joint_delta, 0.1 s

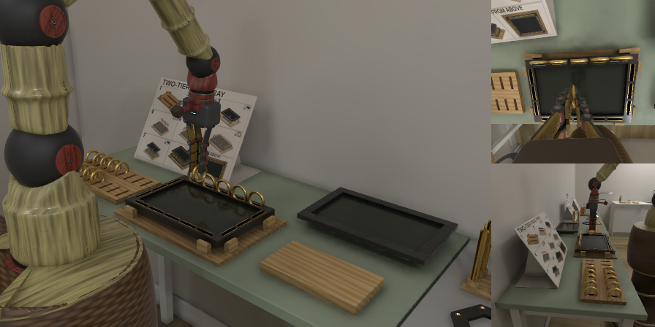R joints -13 1 36 102 6 40 4, 496 125 132, 0 7 -100, 6 -100 -7, 7. Torso joints 248. Base. Camera -325 -807 635, 68 63 -37, 69 -73 2

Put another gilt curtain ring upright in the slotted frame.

R574512497486488508436493
